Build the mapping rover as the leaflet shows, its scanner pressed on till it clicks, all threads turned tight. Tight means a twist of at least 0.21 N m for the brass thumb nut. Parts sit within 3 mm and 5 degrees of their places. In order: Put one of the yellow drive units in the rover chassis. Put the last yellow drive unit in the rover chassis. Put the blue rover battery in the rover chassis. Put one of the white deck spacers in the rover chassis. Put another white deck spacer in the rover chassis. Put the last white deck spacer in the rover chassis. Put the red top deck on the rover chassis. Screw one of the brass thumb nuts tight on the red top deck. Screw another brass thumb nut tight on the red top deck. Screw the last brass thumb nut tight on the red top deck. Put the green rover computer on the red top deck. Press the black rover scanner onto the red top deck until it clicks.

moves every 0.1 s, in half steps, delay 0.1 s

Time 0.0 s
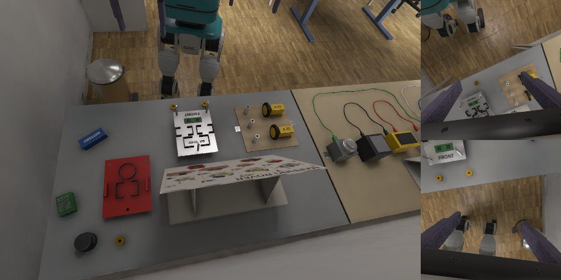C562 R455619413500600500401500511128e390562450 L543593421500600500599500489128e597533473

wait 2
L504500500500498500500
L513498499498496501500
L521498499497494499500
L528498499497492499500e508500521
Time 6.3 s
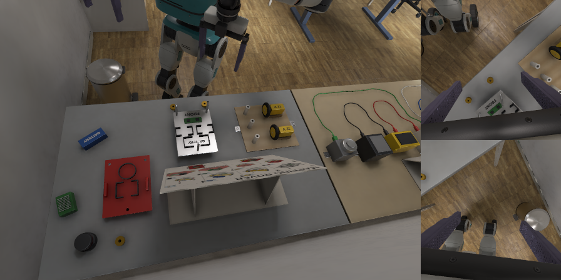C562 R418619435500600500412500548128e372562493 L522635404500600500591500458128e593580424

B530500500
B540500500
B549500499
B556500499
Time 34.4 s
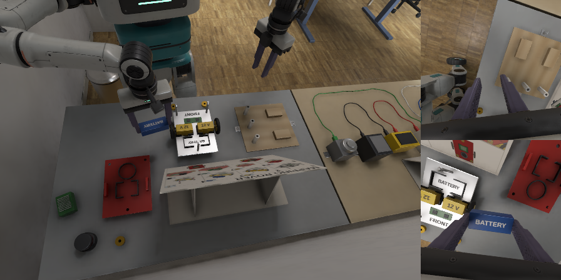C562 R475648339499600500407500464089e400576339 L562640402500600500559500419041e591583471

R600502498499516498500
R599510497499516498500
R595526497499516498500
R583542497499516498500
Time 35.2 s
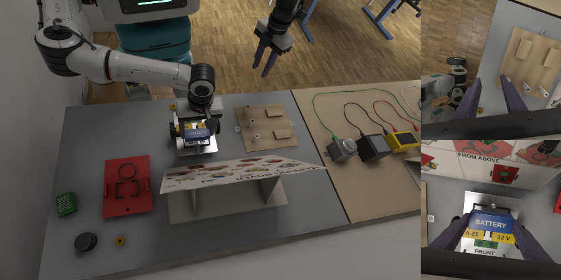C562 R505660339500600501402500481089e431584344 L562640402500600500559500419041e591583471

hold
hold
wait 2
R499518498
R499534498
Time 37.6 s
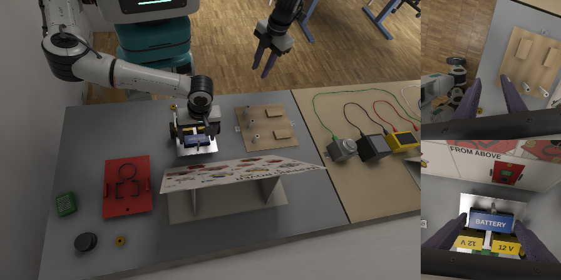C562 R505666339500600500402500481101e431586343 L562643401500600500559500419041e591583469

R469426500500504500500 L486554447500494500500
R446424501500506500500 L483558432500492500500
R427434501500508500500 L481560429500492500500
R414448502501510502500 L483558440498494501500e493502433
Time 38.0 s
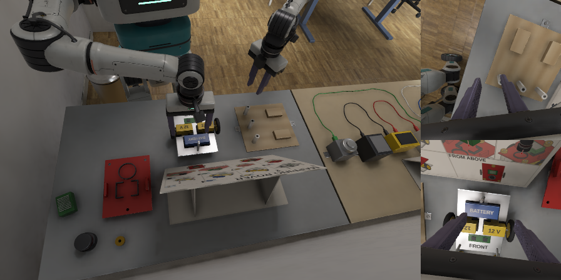C562 R494650339501600499401501485101e419577341 L558656387500600501563501423041e591584454

R407458502501510502500 L491552459497496499500
R404464501501510502500 L496534479
R402468502501510502500 L497516492
R401472503501512502500e400484511
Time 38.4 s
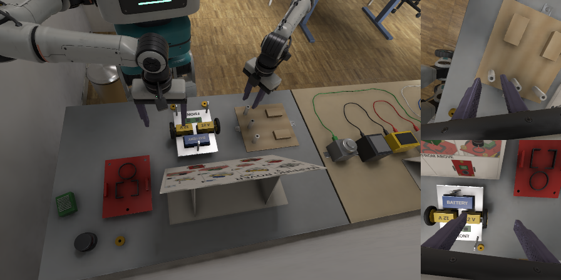C562 R474642339501600499400500493101e398573340 L557664381500600500565500424041e591585448

R398476503501512502500e400486518
R398482503504512502500e403494523
R398484503504512502500
R397486501501510502500
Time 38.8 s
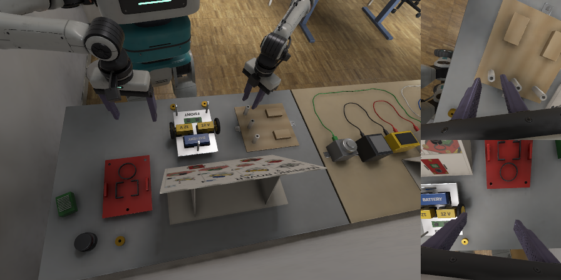C562 R452637339501600500400501502101e376571345 L557664381500600500565500424041e591585448

R395490502501510502500
R397492501501512502500
R398496503501512502500
R398502503501512502500
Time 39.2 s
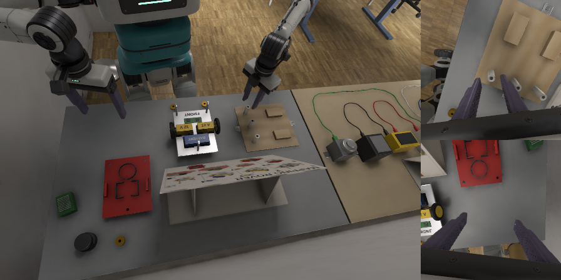C562 R429635340501600500401501510101e355575356 L557664381500600500565500424041e591585448

R400508502501512502500
R414516502499510503500
R437526502499506503500
R463526502
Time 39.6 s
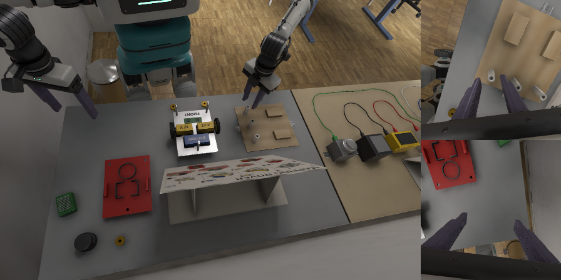C562 R411639340501600499402501517101e341582368 L557664381500600500565500424041e591585448

R486514500501502502500
hold
hold
hold
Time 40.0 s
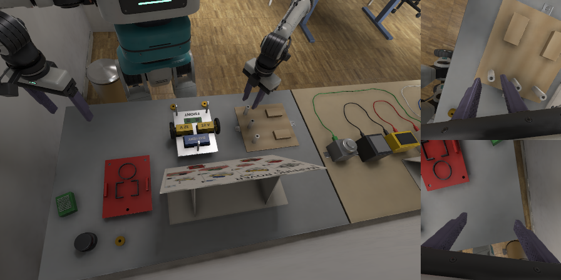C562 R409640340500600500402500518101e340583369 L557664381500600500565500424041e591585448

L500516500
L501532497
L501540497
L499538498
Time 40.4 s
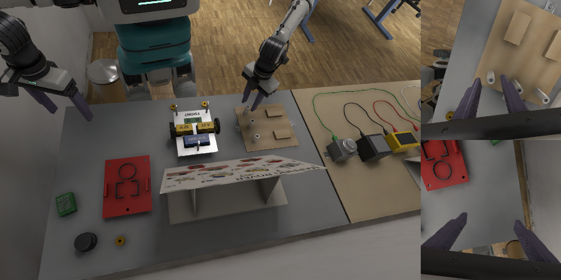C562 R409640340500600500402500518101e340583369 L557668381500600500565500424041e591586447

L499528498500498500500
L500520500
hold
hold
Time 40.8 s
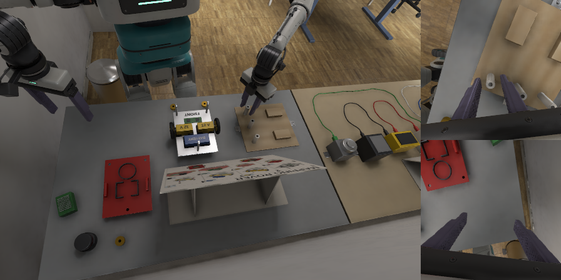C562 R409640340500600500402500518101e340583369 L557674381500600500565500424041e590589446

hold
L500500500500500500460
hold
L500502500
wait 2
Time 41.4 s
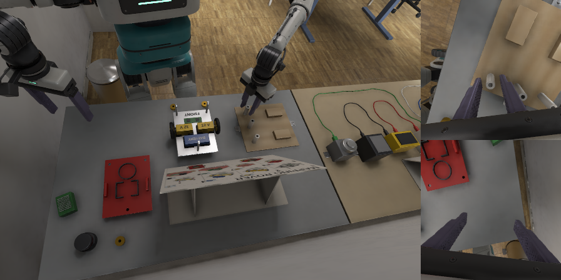C562 R409640340500600500402500518101e340583369 L557674381500600500565500424017e590589446

hold
hold
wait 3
L500472500
L496444500500502500500
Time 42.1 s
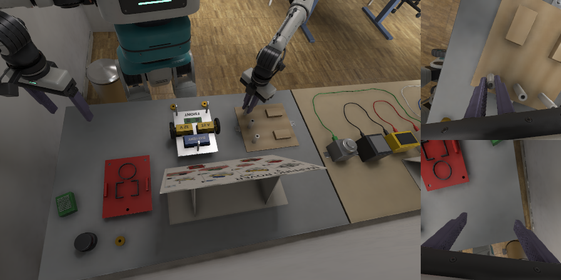C562 R409640340500600500402500518101e340583369 L557672381500600500565500424016e590588446

L476426496500510500500
L452422492501516502500
L429428485500524500500e487462456
Re501492502 L414440483500530500500
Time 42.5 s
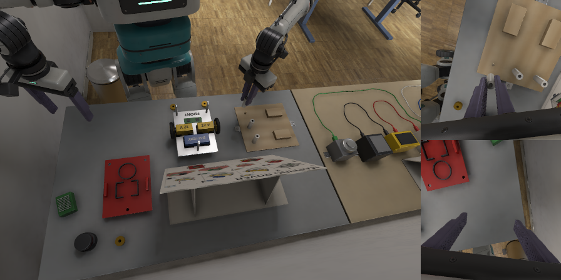C562 R409640340500600500402500518101e340583369 L547656379500600499556499417016e589582442

L407450483502532499500
L404456482501534502500
L402462484501534502500
L405470484501532502500
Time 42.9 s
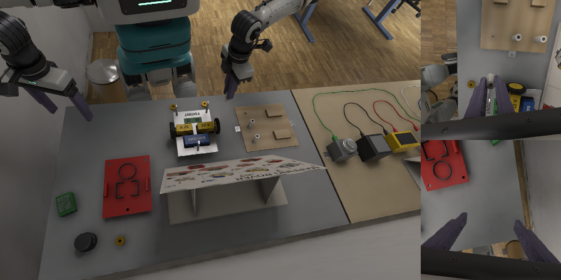C562 R409640340500600500402500518101e340582370 L526646375501600500533500406016e582576426

L422486485499526503500
L444500490498520501500
L471504495
hold
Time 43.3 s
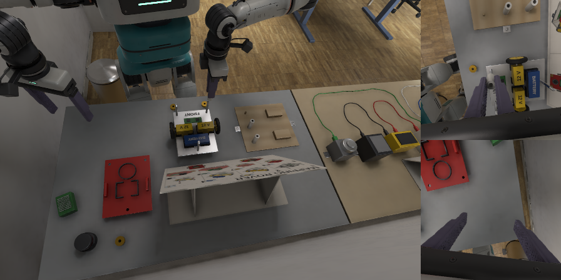C562 R409640340500600500402500518101e340582370 L514644373501600500519500402016e575575416

L500500500501500502500
hold
hold
L500510500
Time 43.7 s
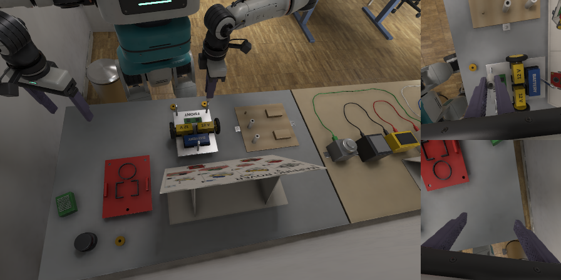C562 R409640340500600500402500518101e340582370 L514644373500600500519500402016e576575416

L499520498
L499518498
L502510499e500498500
L500508500
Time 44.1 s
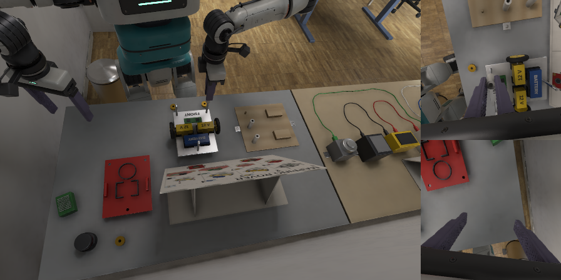C562 R409640340500600500402500518101e340582370 L514648373500600501519501402016e576576415

L500506500
L500506500
L500504500
hold
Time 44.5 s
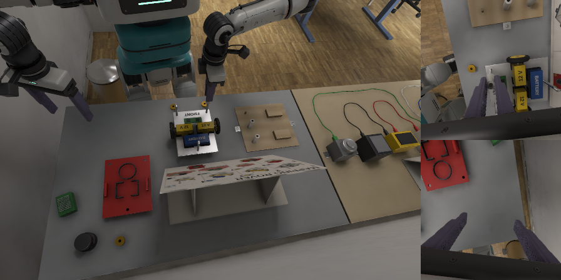C562 R409640340500600500402500518101e340582370 L514649373500600500519500402016e576576415

hold
L500508500
L500514500
L500516500
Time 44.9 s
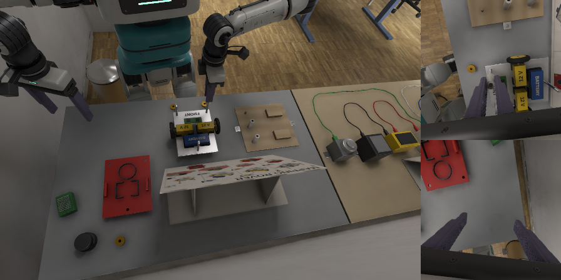C562 R409640340500600500402500518101e340582370 L514651373500600500519500402016e576577415

L500514500
L500514500
L500516500
L500528500
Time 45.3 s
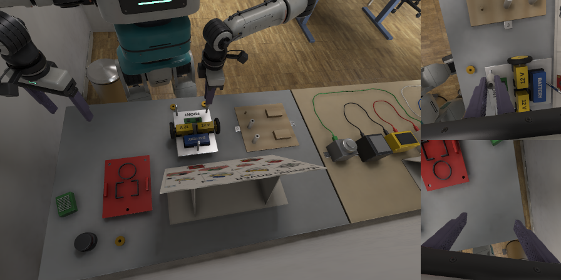C562 R409640340500600500402500518101e340582370 L514653373500600501519500402016e576578415

L500542500
L500546500
L500544500
L500530500
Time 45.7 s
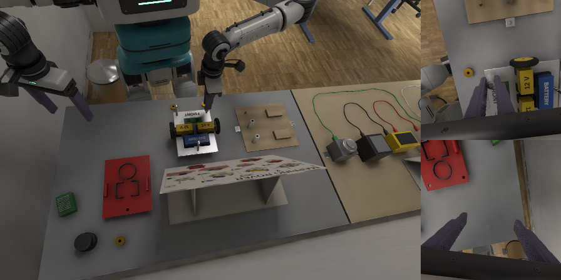C562 R409640340500600500402500518101e340582370 L514663373500600501519501402016e576584414

L500518500
hold
hold
L500500500500500500512
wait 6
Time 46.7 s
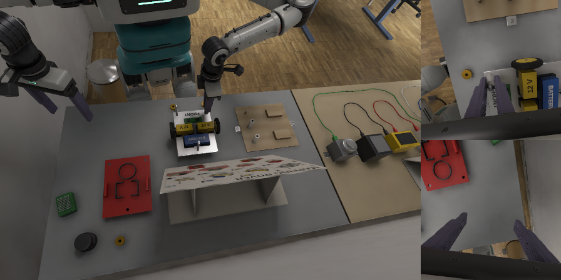C562 R409640340500600500402500518101e340582370 L514666373500600500519500402016e575585413

hold
hold
hold
L500496500
L500474500e502482503
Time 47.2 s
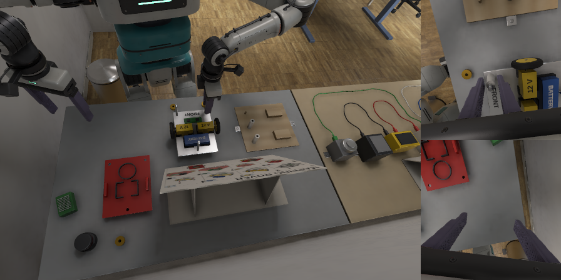C562 R409640340500600500402500518101e340582370 L514666373500600501519500402028e575585413

L502446499e502466506
L506418498500498500500e507456515
L517406497500492500503e508454521
L540418492500480500500
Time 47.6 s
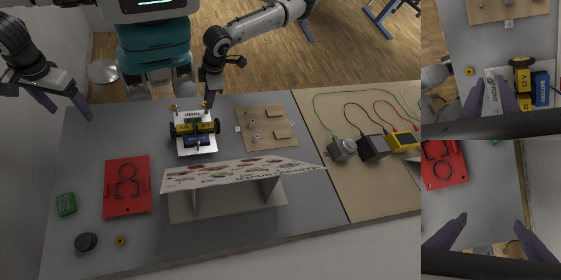C562 R409640340500600500402500518101e340582370 L515652373500600500520500402028e577576416

L561442488500470500506
L572472488500466500500
L576498485502464499500
L578520484502462499500
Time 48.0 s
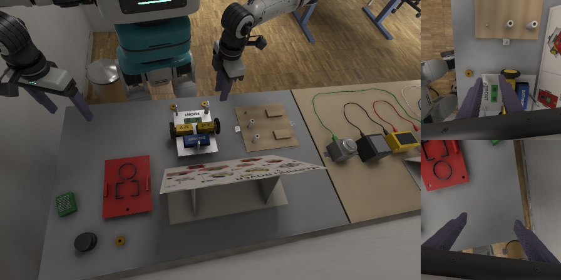C562 R409640340500600500402500518101e340582370 L528641370500600500542500409034e581575425

L578532484500462500505
L576542485500464500500
L577550487499464498500e513518525
L576556485499464498500e511518521
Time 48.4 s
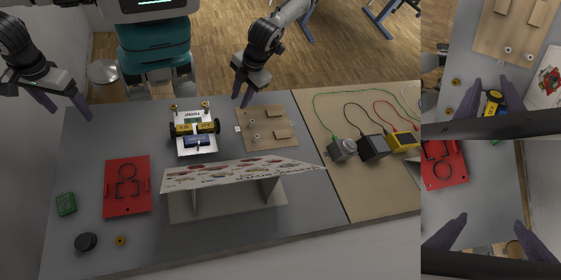C562 R409640340500600500402500518101e340582370 L545649367499600500565501424039e585579431

L571558486499464498503e507524512
L555556489500472500500e505522508
L538548493499482498500
L518528495499492498500
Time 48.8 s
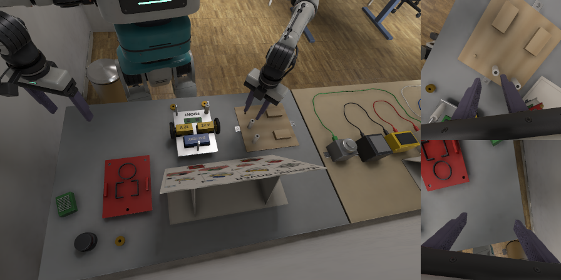C562 R409640340500600500402500518101e340582370 L558660365499600500580501440042e586583433

hold
hold
L500498500
hold
hold
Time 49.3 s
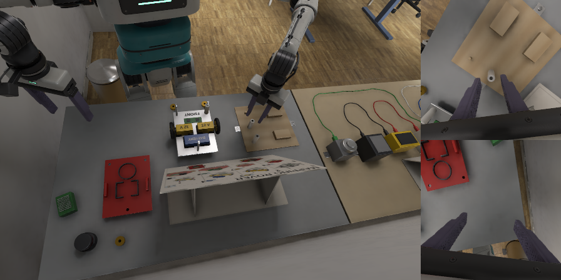C562 R409640340500600500402500518101e340582370 L560664364500600500582500443042e587584434

L499516498
L499532498
L500540500
L500538500
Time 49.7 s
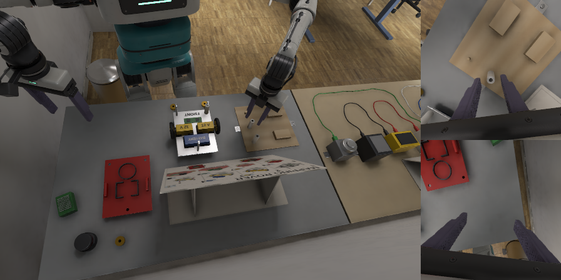C562 R409640340500600500402500518101e340582370 L560669364500600500582500443042e586587433

L500530500
L500522500
hold
hold
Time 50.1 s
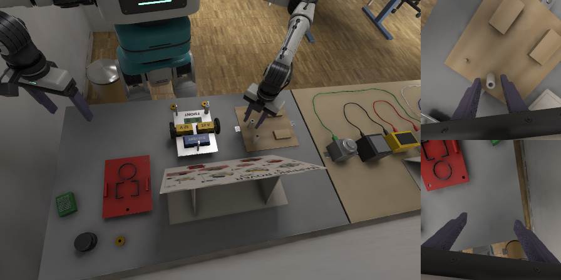C562 R409640340500600500402500518101e340582370 L560674364500600500582500443042e586589432

hold
L500500500500498500460
L500500500500500500460
L500500500500500500460
hold
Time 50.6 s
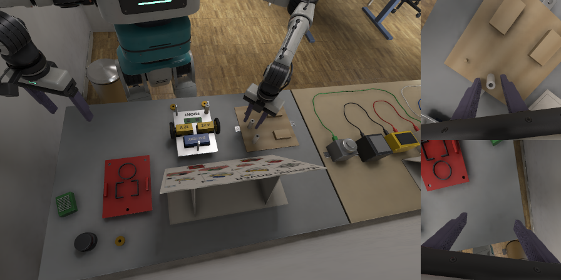C562 R409640340500600500402500518101e340582370 L560674364500600500583500444041e586589432

L500500500500500500480
hold
hold
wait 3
L500474500
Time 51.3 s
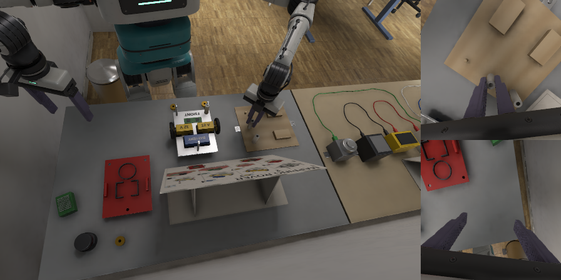C562 R409640340500600500402500518101e340582370 L560674364500600500583500444017e586589432

L497444499
L479424501500506500500e498464501
L456418502500514500500
L434424504502520499500
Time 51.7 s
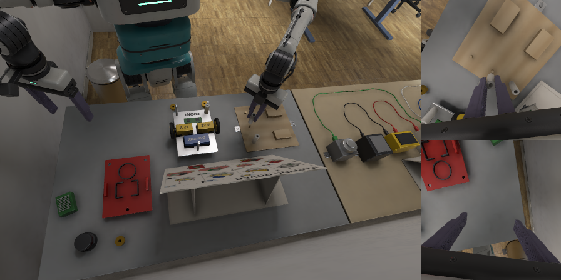C562 R409640340500600500402500518101e340582370 L556659364500600499580499440017e586583433

L416434506503524501500
L406446505503528501500
L402454505501530502500
L399458505501530502500e470474453
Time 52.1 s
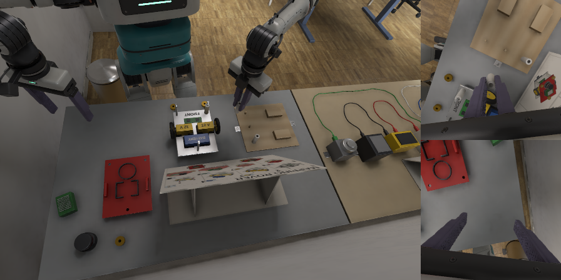C562 R409640340500600500402500518101e340582370 L536647365500600500566500425017e582577424

L397462506500530500500e463470448
L397470506500530500500e456474445
L394474505501530502500e450480444
L394478505499532503500e446482444
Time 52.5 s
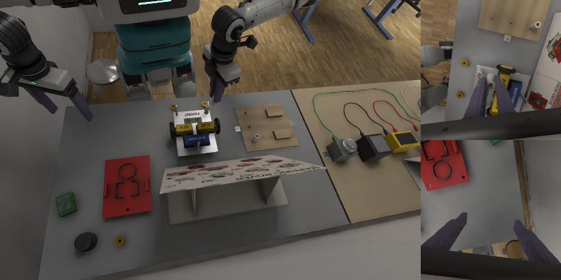C562 R409640340500600500402500518101e340582370 L513639366501600500547500412017e572571412

L394486505499532503500e442488445
L394498505501532502500e433494443
L402512505501530502500e434502447
L427528504498520501500e449510461
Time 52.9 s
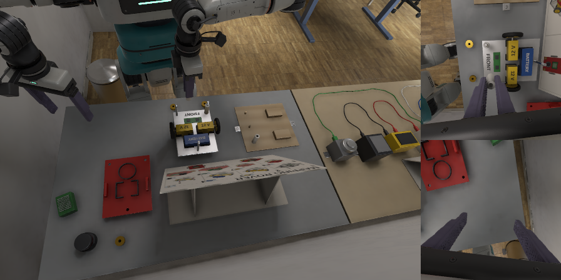C562 R409640340500600500402500518101e340582370 L490639367501600501524501403017e557569399

L456538502498512501500e471518476
L482528502e488516489
L496510500e498508497
Le503500501
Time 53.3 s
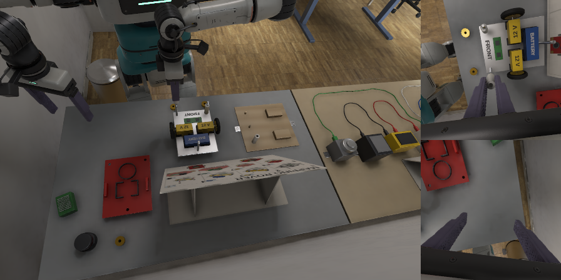C562 R409640340500600500402500518101e340582370 L484644367500600500519500402017e553572396

L500500500
L500502500
L500510500
L500518500
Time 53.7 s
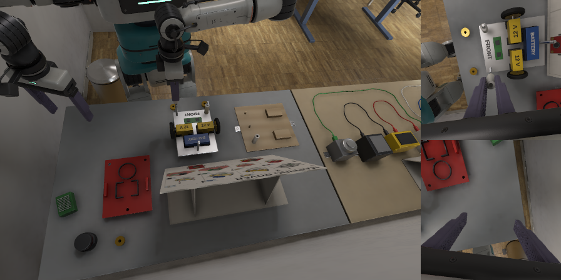C562 R409640340500600500402500518101e340582370 L484645367500600500519500402017e553572396

L500516500
L500510500
L500508500
L500508500
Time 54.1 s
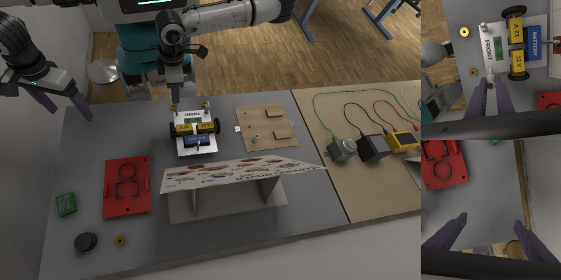C562 R409640340500600500402500518101e340582370 L484648367500600500519500402017e553574396

L500506500
L500504500
hold
hold
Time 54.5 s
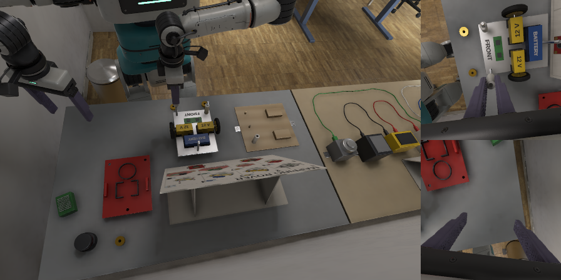C562 R409640340500600500402500518101e340582370 L484649367500600500519500402017e553574395

hold
L500508500
L500514500
L500516500
L500514500
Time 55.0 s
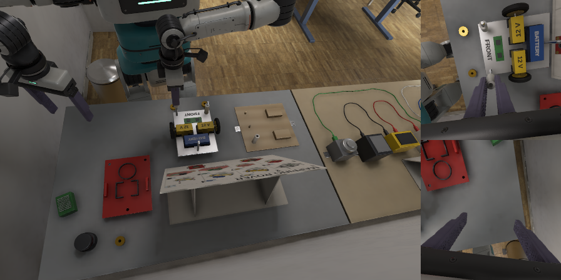C562 R409640340500600500402500518101e340582370 L484651367500600500519500402017e553575395

L500514500
L500516500
L500528500
L500540500
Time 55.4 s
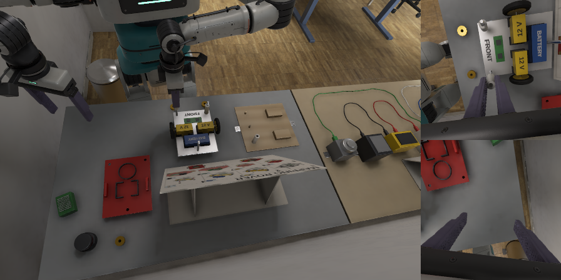C562 R409640340500600500402500518101e340581370 L484656368500600500519500402017e553578395

L500546500e498516497
L500544500
L500532500
L500518500
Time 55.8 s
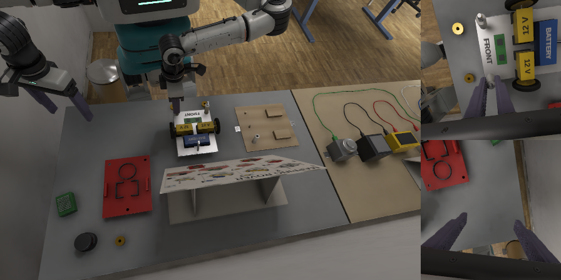C562 R409640340500600500402500518101e340582370 L484665368500600500519500402017e553582394

hold
hold
L500500500500500500512
hold
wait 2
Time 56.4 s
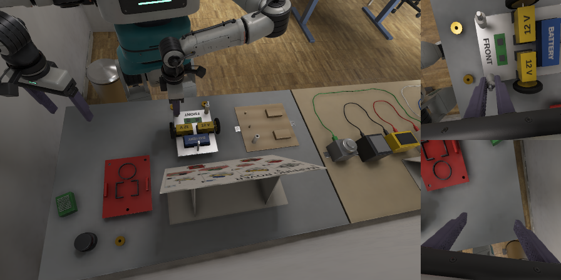C562 R409640340500600500402500518101e340582370 L484665367500600500519500402024e553583394

L500496500
L500474500
L503448501
L518428503500494500500
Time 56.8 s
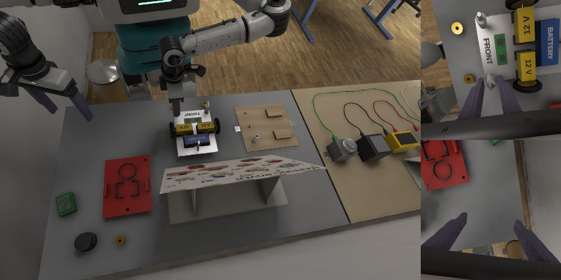C562 R409640340500600500402500518101e340582370 L484663367500600500519500402029e553581394

L539418506500488500503
L566434508500478500500
L588456508500470500504e568476559
L600476505503466501500e569486565
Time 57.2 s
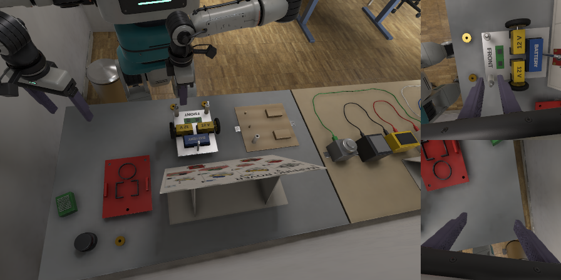C562 R409640340500600500402500518101e340582370 L495646369500600499531500405031e565573404

L602490500502464499500e560496562
L600500494502462499500e553506559
L599506488502462499504e547510556
L599514480501464497500e537512548
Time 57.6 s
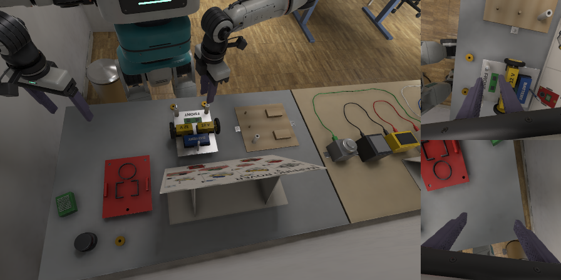C562 R409640340500600500402500518101e340582370 L517644368499600500556501417037e577574418

L596518475499464498500e526512538
L593520468499464498500
L593524463500464500503
L591530457500464500500
